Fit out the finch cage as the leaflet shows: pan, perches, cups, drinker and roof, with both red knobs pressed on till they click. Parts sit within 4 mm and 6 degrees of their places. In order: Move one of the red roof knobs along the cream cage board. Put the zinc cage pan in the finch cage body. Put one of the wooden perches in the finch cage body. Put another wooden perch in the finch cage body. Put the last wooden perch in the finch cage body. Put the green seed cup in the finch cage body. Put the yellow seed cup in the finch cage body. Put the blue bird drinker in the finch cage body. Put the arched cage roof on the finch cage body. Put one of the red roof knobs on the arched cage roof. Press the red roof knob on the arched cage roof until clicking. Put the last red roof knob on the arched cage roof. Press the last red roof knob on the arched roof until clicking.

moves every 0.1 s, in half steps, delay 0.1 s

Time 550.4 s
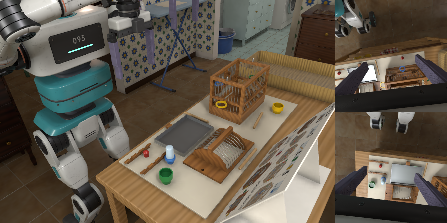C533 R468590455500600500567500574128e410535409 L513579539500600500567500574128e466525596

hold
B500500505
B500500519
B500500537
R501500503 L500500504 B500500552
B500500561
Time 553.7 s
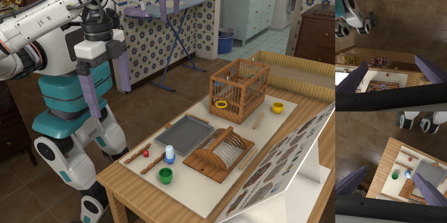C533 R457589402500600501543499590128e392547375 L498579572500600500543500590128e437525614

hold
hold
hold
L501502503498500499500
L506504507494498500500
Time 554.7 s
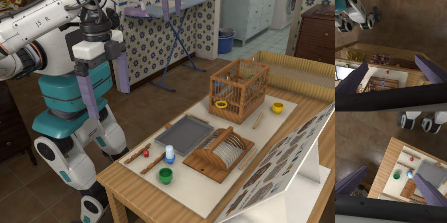C533 R457589402500600500543500590128e392547375 L502581576502599488540510591128e438534621

L528528511478498500500e518564531
L533532505477500499500e525570528
L538538498476502501500e533578524
L539542488476504501500e541580517
L543546474478506502500e551582508
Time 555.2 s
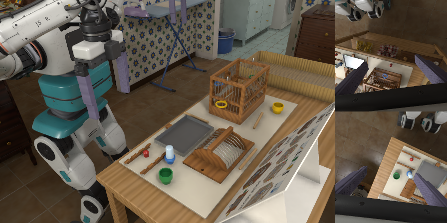C533 R457589402500600500543500590128e392547375 L511590577502594466539531587128e445554628

L548546461480510501500e562578497
L550542445482514501500e571568486
L551538432487516501500e578556473
L550532421492520499500e582550462
Re500500500 L549524412495522496500e585534450
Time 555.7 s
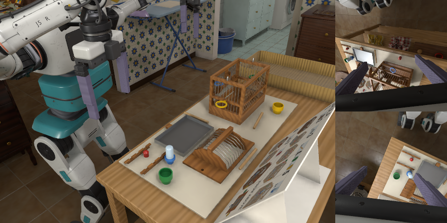C533 R457589402500600500543500590128e392547375 L524601563495587451549545575128e466572622

L546512404499524493500e585516444
Re500500500 L546500398504526491500e586498431
Re502502501 L540496402511524489500e579482428
L533488414516522487500e563468431
L528482427518518488500e554456431
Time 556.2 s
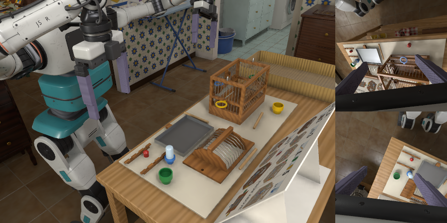C533 R457589402500600500543500590128e392547375 L536603538490589456568539563128e487571604

L523482443522512489500e541450437
L520484461523506490500e529450445
L515486480525500491500e515448458
L512490496525496493500e507450468
L511490509523494496500e503454471
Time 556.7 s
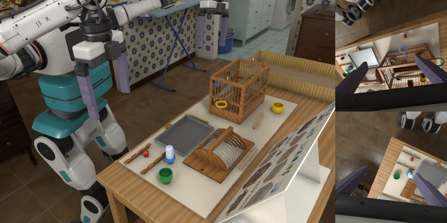C533 R457589402500600500543500590128e392547375 L541598526495598480575517565128e494557590

L509492515520492498500e500462478
L508492518519490497500e495464485
L508492518515490495500e496470488
L506492517512490496500e495478491
L505494515510492497500e497482492
